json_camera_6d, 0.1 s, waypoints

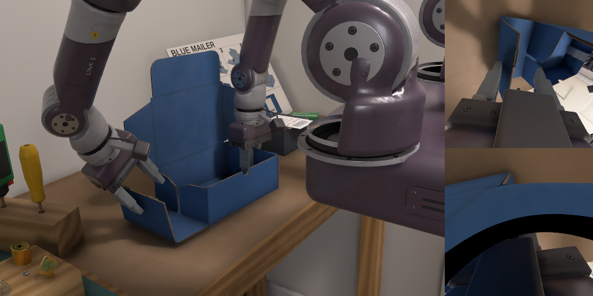R 64 57 1079, 3 95 32, 66 -26 70, 13. L -139 79 848, 42 61 67, 52 -77 38, 57. Base. Camera 1300, -5 -94 -35
{"right": {"position": [0.064, 0.057, 1.079], "rotation": [-0.748, -0.194, 0.635, 0.663, -0.255, 0.703], "gripper": 0.013}, "left": {"position": [-0.139, 0.079, 0.848], "rotation": [-0.747, -0.190, 0.637, 0.515, -0.771, 0.375], "gripper": 0.057}, "base": [0.000, 0.000, 0.000]}

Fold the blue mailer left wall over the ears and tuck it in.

{"right": {"position": [0.064, 0.057, 1.079], "rotation": [-0.747, -0.195, 0.636, 0.665, -0.228, 0.711], "gripper": 0.000}, "left": {"position": [-0.138, 0.092, 0.853], "rotation": [-0.746, -0.189, 0.639, 0.492, -0.802, 0.338], "gripper": 0.058}, "base": [0.000, 0.001, 0.000]}
